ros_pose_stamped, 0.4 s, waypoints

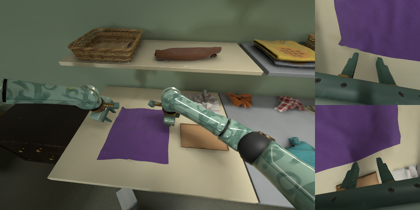R 528 -10 889, 26 0 -97, 97 1 26, 42. L 524 294 894, 33 -8 -94, -92 19 -34, 42. Base. Head 6 46. Camera 137 8 1405, 69 7 -72, 10 -99 0
right_pose: {position: {x: 0.5280, y: -0.0101, z: 0.8886}, orientation: {x: 0.698, y: 0.705, z: 0.091, w: 0.092}}
right_gripper: {position: 0.0416}
left_pose: {position: {x: 0.5235, y: 0.2939, z: 0.8937}, orientation: {x: -0.621, y: 0.765, z: -0.135, w: 0.105}}
left_gripper: {position: 0.0419}
base: {forward: 0.0000, left: 0.0000, turn_left: 0.000}
head: {pan: 0.101, tilt: 0.800}

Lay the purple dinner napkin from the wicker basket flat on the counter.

right_pose: {position: {x: 0.5099, y: -0.0098, z: 0.8885}, orientation: {x: 0.701, y: 0.708, z: 0.058, w: 0.059}}
left_pose: {position: {x: 0.5056, y: 0.2932, z: 0.8936}, orientation: {x: -0.443, y: 0.886, z: -0.095, w: 0.095}}
